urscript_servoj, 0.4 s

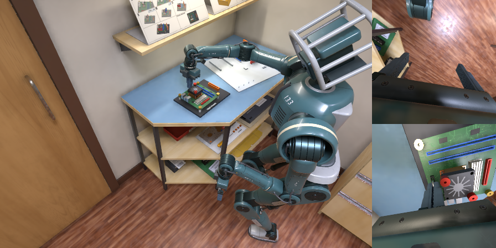R joints 84 31 -76 63 -98 94 147, 596 -226 877, 2 4 -100, -90 43 0, 2. L joints -11 -2 1 126 -2 -115 -2, 290 229 670, 0 0 -100, 0 100 0, 110. Torso joints 304. Base. Camera 274 792 1697, 22 -65 -73, -95 -31 -2
servoj([1.4606, 0.5362, -1.3338, 1.0944, -1.7119, 1.6464, 2.5583]) # right
rq_move(251) # right
servoj([-0.1964, -0.0293, 0.0165, 2.1969, -0.0284, -1.9999, -0.0337]) # left
rq_move(0) # left
set_torso([0.304])
set_base([0.000, 0.000, 0.0000])

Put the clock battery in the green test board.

servoj([1.4459, 0.5427, -1.3316, 1.0955, -1.7134, 1.6248, 2.5520]) # right
rq_move(255) # right
